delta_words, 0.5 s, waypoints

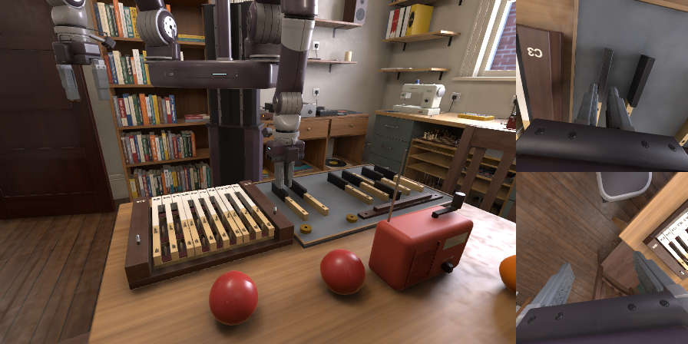R -448 45 661, 0 100 0, 96 0 -27, 94. L 75 280 631, 0 100 0, 92 0 38, 18. Base. Camera 341, 0 36 93, 100 -1 0

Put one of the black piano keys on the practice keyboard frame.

R near 1 L left 1 down 20 near 1 tipaway 0 B500500500
